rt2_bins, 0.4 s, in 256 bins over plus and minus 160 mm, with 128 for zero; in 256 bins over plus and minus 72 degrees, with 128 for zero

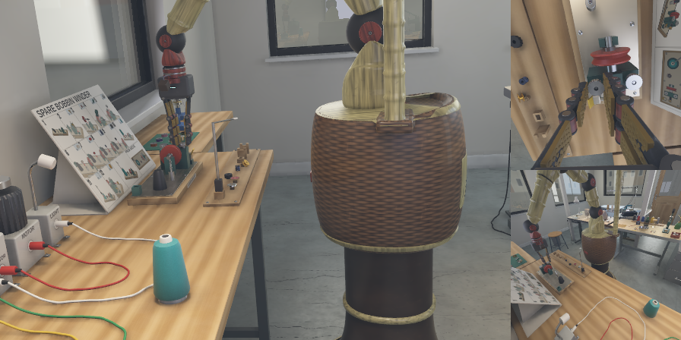R 578 -3 110, 0 -1 -100, 100 4 0, 22. Base. Camera -76 1525 471, 27 -92 -28, -96 -26 -7

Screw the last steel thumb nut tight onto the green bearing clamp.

0 128 128 127 128 127 52 227 128 128 128
